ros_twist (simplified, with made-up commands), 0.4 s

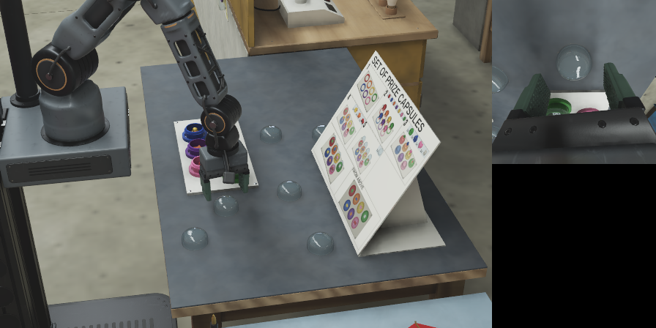R 386 -183 51, 1 0 -100, -98 -19 0, 75. Base. Camera 245 -1666 1084, 11 83 -55, 99 -14 -2

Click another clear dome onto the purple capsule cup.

twist: {linear: {x: -0.001, y: 0.001, z: -0.079}, angular: {x: 0.00, y: 0.00, z: 0.00}}
gripper: {position: 0.075}
cmd_vel: {linear: {x: 0.000, y: 0.000}, angular: {z: 0.000}}
